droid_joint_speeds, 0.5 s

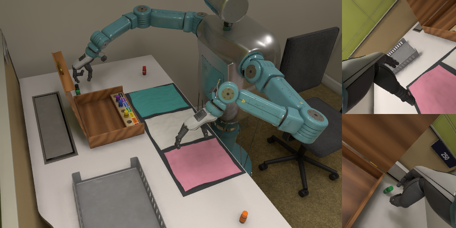R joints 105 39 -100 69 -111 53 -134, 712 -294 114, 0 0 -100, 100 -10 0, 21, tips 15 21 124, 16 72 125, 6 44 74. L joints 29 86 -2 135 70 -77 46, 447 350 201, 0 0 -100, -100 0 0, 96, tips 15 12 123, 21 -106 124, 4 -106 125. Torso joints 199. Base. Camera 865 978 955, -35 -68 -65, -91 42 5

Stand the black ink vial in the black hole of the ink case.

[-0.14, -0.13, 0.09, -0.63, 0.26, -0.17, -0.52, 0.78, 0.000, 0.000, 0.000, 0.000, 0.000, 0.000, 0.000, 0.000, 0.000, 0.00, 0.00, 0.00, 0.00, 0.00, 0.00, 0.00, 0.00, 0.000, 0.000, 0.000, 0.000, 0.000, 0.000, 0.000, 0.000, 0.000, 0.000, 0.000, 0.000, 0.000]
